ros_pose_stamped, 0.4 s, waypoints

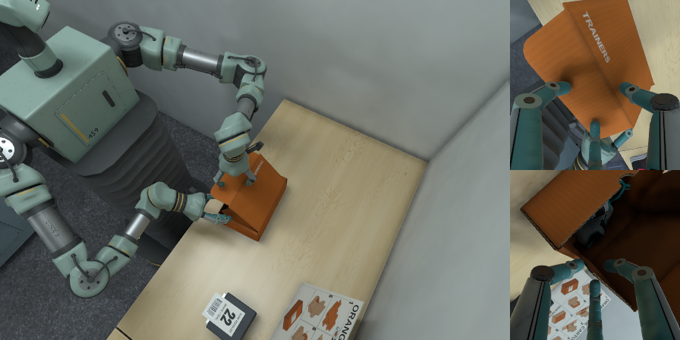R 477 23 137, 75 41 -52, 40 33 85, 33, tips 0 -27 147, 20 12 146, -20 11 147. L 456 123 230, -7 -1 -100, 99 9 -7, 81, tips 0 49 147, 42 -24 147, -42 -24 147. Base. Camera 777 -197 1111, -28 37 -88, 84 53 -4
right_pose: {position: {x: 0.4770, y: 0.0233, z: 0.1370}, orientation: {x: 0.408, y: 0.770, z: 0.409, w: 0.273}}
right_gripper: {position: 0.0328}
right_thumb: {thumb_x: 0.0000, thumb_y: -0.0269, thumb_z: 0.1470}
right_index: {index_x: 0.0203, index_y: 0.0120, index_z: 0.1465}
right_middle: {middle_x: -0.0197, middle_y: 0.0114, middle_z: 0.1466}
left_pose: {position: {x: 0.4562, y: 0.1235, z: 0.2301}, orientation: {x: -0.676, y: -0.736, z: 0.026, w: 0.023}}
left_gripper: {position: 0.0812}
left_thumb: {thumb_x: 0.0000, thumb_y: 0.0486, thumb_z: 0.1468}
left_index: {index_x: 0.0424, index_y: -0.0240, index_z: 0.1467}
left_middle: {middle_x: -0.0420, middle_y: -0.0241, middle_z: 0.1468}
base: {forward: 0.0000, left: 0.0000, turn_left: 0.000}

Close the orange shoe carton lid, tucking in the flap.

right_pose: {position: {x: 0.4382, y: -0.0116, z: 0.1505}, orientation: {x: 0.364, y: 0.804, z: 0.403, w: 0.243}}
right_gripper: {position: 0.0316}
right_thumb: {thumb_x: 0.0000, thumb_y: -0.0249, thumb_z: 0.1466}
right_index: {index_x: 0.0211, index_y: 0.0123, index_z: 0.1466}
right_middle: {middle_x: -0.0214, middle_y: 0.0126, middle_z: 0.1466}
left_pose: {position: {x: 0.4557, y: 0.1242, z: 0.2260}, orientation: {x: -0.676, y: -0.736, z: 0.026, w: 0.023}}
left_gripper: {position: 0.0813}
left_thumb: {thumb_x: 0.0000, thumb_y: 0.0491, thumb_z: 0.1468}
left_index: {index_x: 0.0425, index_y: -0.0241, index_z: 0.1467}
left_middle: {middle_x: -0.0424, middle_y: -0.0241, middle_z: 0.1468}
base: {forward: -0.0001, left: -0.0002, turn_left: 0.000}
